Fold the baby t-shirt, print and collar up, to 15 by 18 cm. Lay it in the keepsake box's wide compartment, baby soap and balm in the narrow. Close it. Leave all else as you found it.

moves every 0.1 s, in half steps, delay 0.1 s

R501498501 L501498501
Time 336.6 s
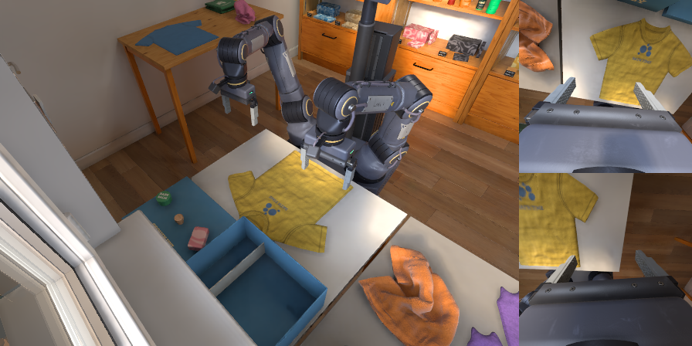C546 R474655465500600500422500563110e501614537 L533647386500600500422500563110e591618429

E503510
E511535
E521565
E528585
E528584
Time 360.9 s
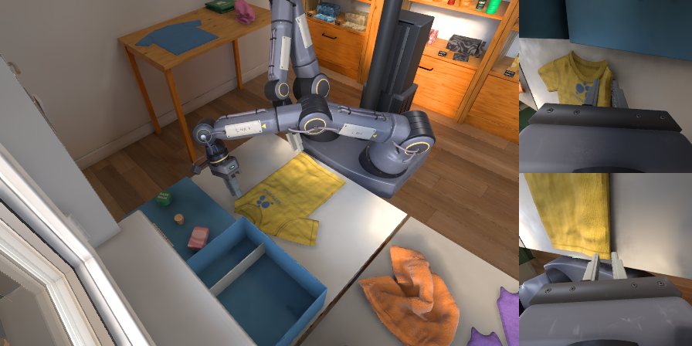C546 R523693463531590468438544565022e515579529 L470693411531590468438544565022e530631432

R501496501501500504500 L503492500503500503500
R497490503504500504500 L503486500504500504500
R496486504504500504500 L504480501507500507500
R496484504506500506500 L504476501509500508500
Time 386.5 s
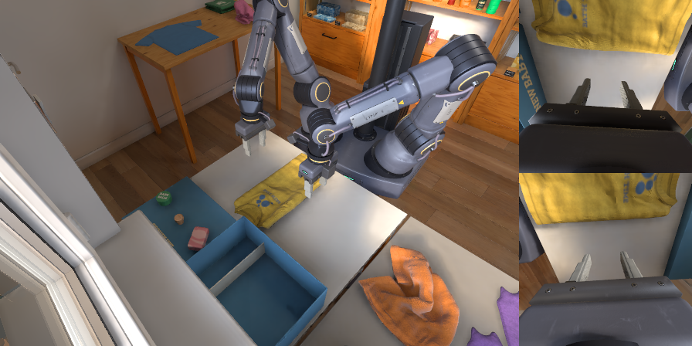C546 R485675446500600500428500431054e503582514 L530675399500600500572500569055e601583404

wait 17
R501500501e496496496 L501500501e496496498
Re492488494 Le493488495
Re489482491 Le489482494
Re487476488 Le486476494
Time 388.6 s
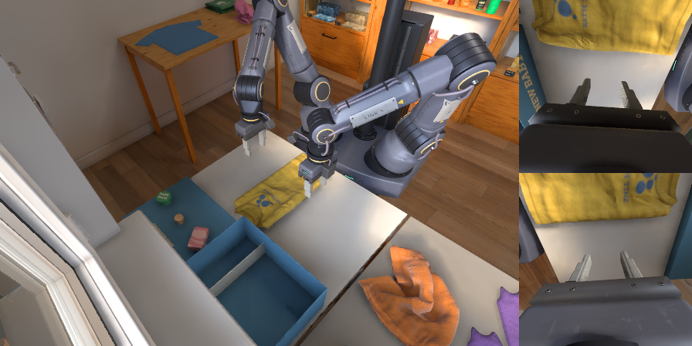C546 R485675446500600500428500431054e502581514 L530675399500600500572500569055e601582404

R503500500e484472485 L503502500e483472493
Re480470483 Le481468490
Re480470483 Le481470490
Re481470482 L501498501e481470490
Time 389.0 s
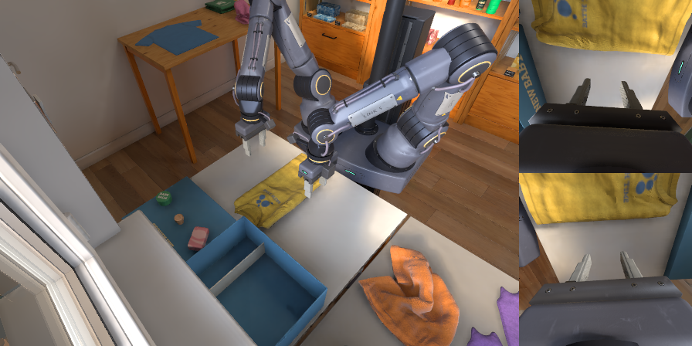C546 R485675446501600500428500431054e499575511 L530675399500600500572500569055e597576402

Re481472482 Le481472490
Re483474483 Le482474492
R501498501e484478485 Le483478493
Re488484489 L503498500e488484495
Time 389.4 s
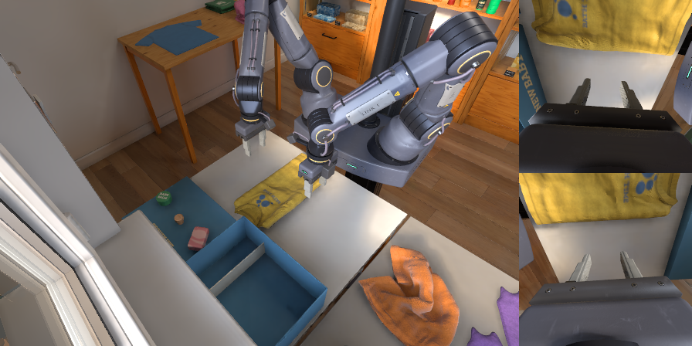C546 R485675446501600500428500431054e495568507 L530675399500600500572500569055e593569400

L503496500e492488497
hold
hold
hold
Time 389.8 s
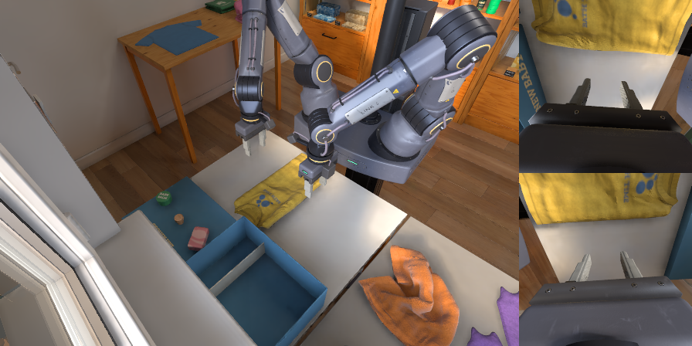C546 R485675446501600500428500431054e494567506 L530675399500600500572500569055e592567400

R501496501 L499498501 B500500501
R500496506500502500500 L496498504500502500500 B500500503
R497498511500504500500 L493498507500504500500 B500500507
R495498518500504500500 L490498509500504500500 B500500512
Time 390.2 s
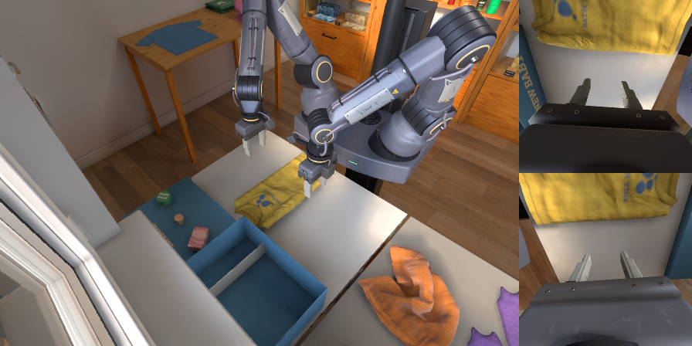C546 R485675446501600500428500431054e494567506 L530675399500600500572500569055e591567400

R496498522500506500500 L484498512500506500500 B500499516
R494498526500508500500 L480498514500508500500 B499499518
R492500528500508500500 L477498516500508500500 B499499520
R491498530500508500500 L477498516498508501500 B499499522
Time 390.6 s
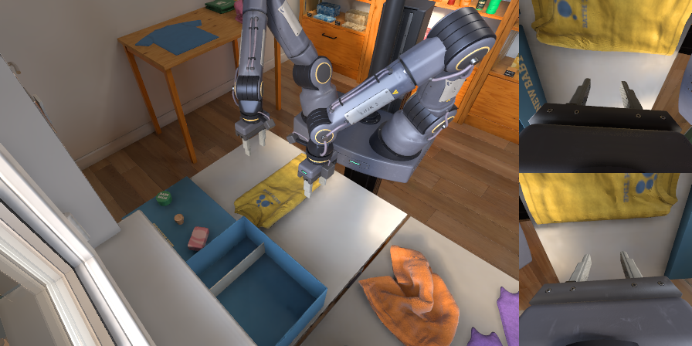C546 R485675446501600500428500431054e494566505 L530675399500600500573500569055e592568400

R491498530500508500500 L477500516498508501500 B500499522
R492498529500508500500 L478500517500508500500 B500500521
R493500528500508500500 L477498517501508502500 B500500520
R495498523501508502500 L483498514501508502500 B499499518
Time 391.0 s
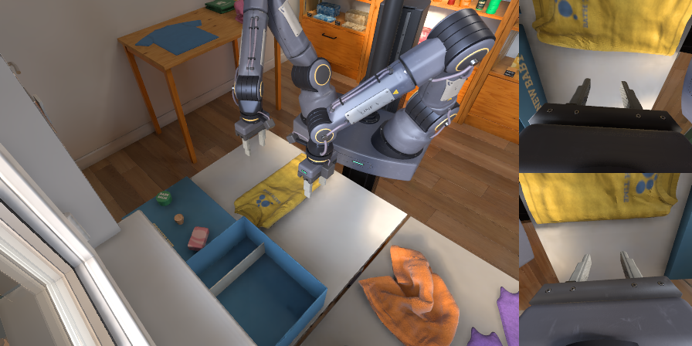C546 R485675446501600500428500431054e495565504 L530675399500600500572500569055e593570401

R495498521501506502500 L486498512500506500500 B499499515
R496498515500504500500 L490498509500504500500 B500500511
R497498509 L493498504 B500500507
R501498504500502500500 L498500501
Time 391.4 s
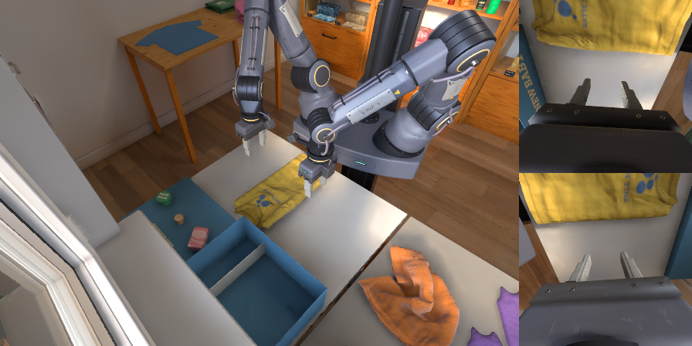C546 R485675446501600500428500431054e496564503 L530675399500600500572500569055e594571402

hold
hold
hold
R517502489 L493504514
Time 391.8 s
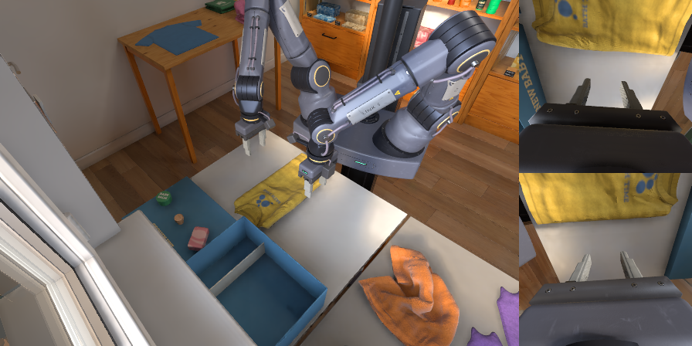C546 R485675446501600500428500431054e497564503 L530675399500600500572500569055e594571402

R534508476 L481508529
R546514464 L469514541
R549520461 L467520545
R551528460 L468528547
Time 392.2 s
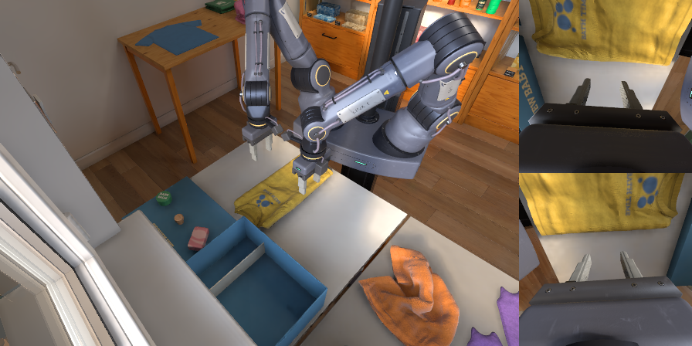C546 R492677441500600500428500431054e495565499 L525677405500600500572500569055e590572404

R547534465500498500500 L472534542
R537540472 L478540533
R526542481 L485544521
R515544490 L493544512
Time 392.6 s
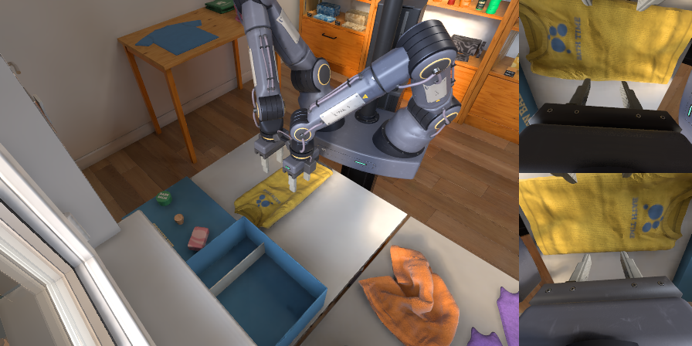C546 R500685434501600500428501430054e491568487 L520685413500600500572500569055e580575406

R508542497 L499542506
R503540501 L501540502
R503534501 L503534501
R503520501 L503520501
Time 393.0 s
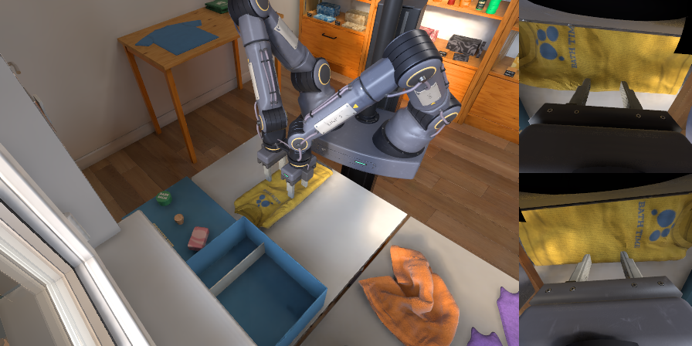C546 R501694433501600500428501430054e488572478 L519694414500600500572500569055e575580406

L503506501
hold
R501498502
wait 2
L503498501
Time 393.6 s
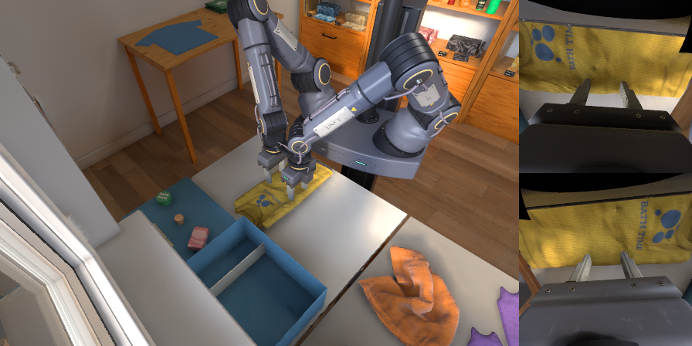C546 R501696433501600500428501430054e487574476 L519696414500600500572500569055e573581406

R503500501 L504498500
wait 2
R503498501
hold
R502502499 L501502502
R502508499 L501510502
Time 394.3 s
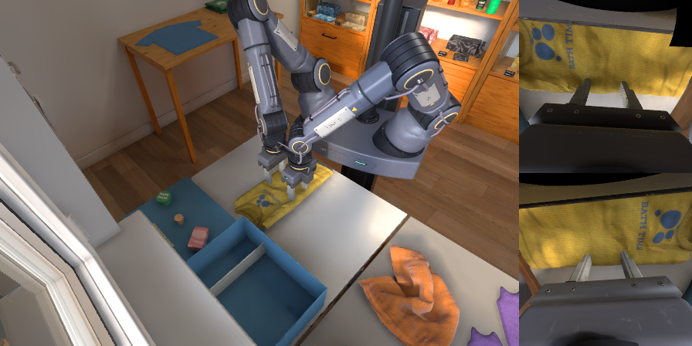C546 R502696433501600500428501430054e487574476 L519696414500600500572500569055e573581405

R500516500499500503500 L501516502
R501520502 L501520502
R503518501 L501520502
R501516502 L501520502
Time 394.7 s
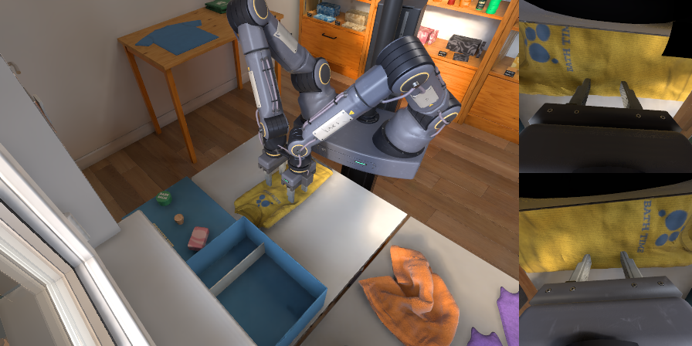C546 R501700433500600500428500430054e487575473 L519700414500600500572500569055e572582405

R500512500 L500514500
R501510502 L501510502499500498500
hold
R501504502 L501506502
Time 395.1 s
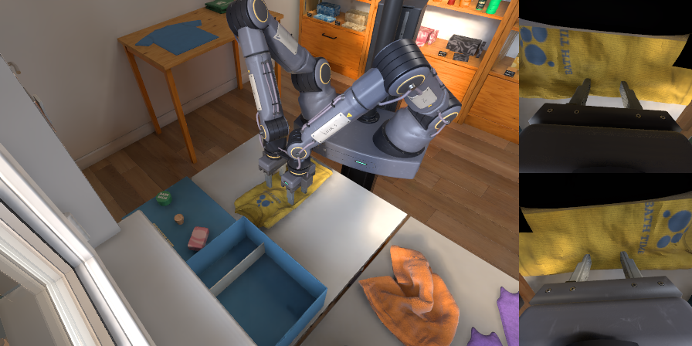C546 R501701433499600500428499430054e487576471 L519702414501600500572500569055e570584406

hold
L503504501
hold
R501502502
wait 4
R501504502500500500492 L501504502500498500492
hold
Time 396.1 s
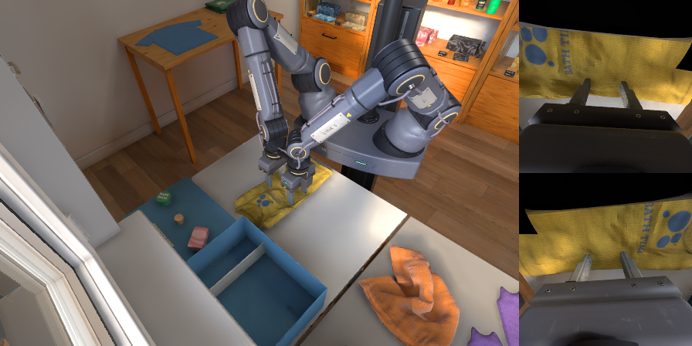C546 R501701433500600500428500430054e487576471 L519701414501600500572500570055e570584405

hold
L503506501501500502492
R501502502500500500492 L503506501500500500492
L503504501500500500492
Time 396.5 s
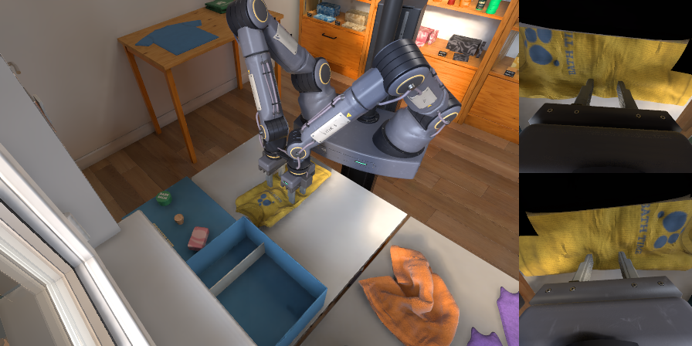C546 R501701433500600500428500430040e487576471 L519702414500600500571500570040e570584406

R501504502500500500492 L503504501500500500492
L504506500500500500492
R501504502500500500492 L504506500500500500492
L504504500500500500492
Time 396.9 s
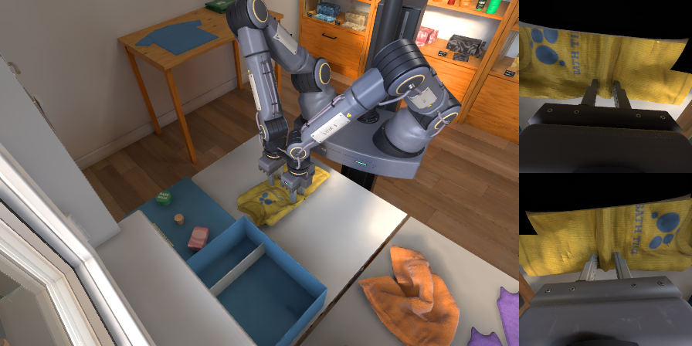C546 R501701433500600500428500430025e487576471 L519702414500600500571500570025e570584406

R501504502500500500492 L503504501500500500492
L503506501500500500492
R501504502500500500493 L503506501500500500493
L506506501500500500494
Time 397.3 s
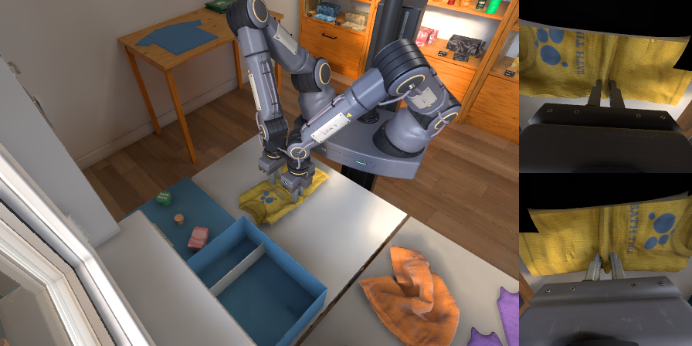C546 R501701433500600500428500430012e487576471 L519702414500600500571500570012e570584405

R501504502500500500496
L504504500499500498497
R501502502501500502497
L503506501
